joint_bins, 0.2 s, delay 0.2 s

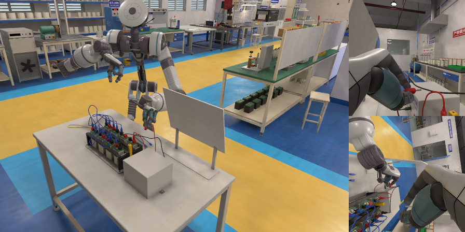R joints 91 31 -56 112 58 -66 -28, 742 54 441, 67 3 -75, 4 100 8, 8, tips 21 38 154, 23 78 155, 9 54 93. L joints 48 27 -27 96 -34 -61 100, 900 312 218, 80 4 -60, -39 -72 -57, 0, tips 22 -44 153, 24 -71 154, 9 -56 79. Torso joints 494. Base. Camera 2145 642 920, -89 -12 -44, -15 99 3

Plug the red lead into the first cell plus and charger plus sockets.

128 128 128 128 128 128 128 17 128 128 128 128 128 128 128 128 128 129 126 128 109 118 142 142 0 128 128 128 128 128 128 128 128 128 128 128 128 128
